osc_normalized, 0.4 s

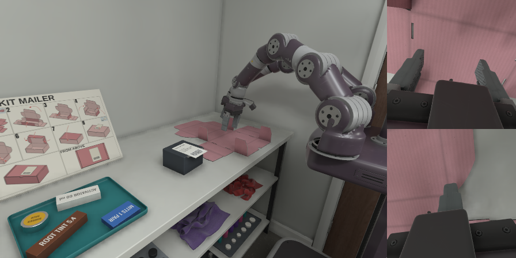R 673 -137 70, 34 6 -94, 2 -100 -6, 0. L 529 14 75, 11 8 -99, 0 -100 -8, 86. Base. Camera -14 902 423, 62 -70 -34, -74 -67 4

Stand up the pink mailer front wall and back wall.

[-0.009, 0.018, -0.163, 0.000, 0.000, 0.000, 1.00, -0.007, -0.087, -0.271, 0.002, -0.003, -0.004, -1.00, 0.000, 0.000, 0.000]
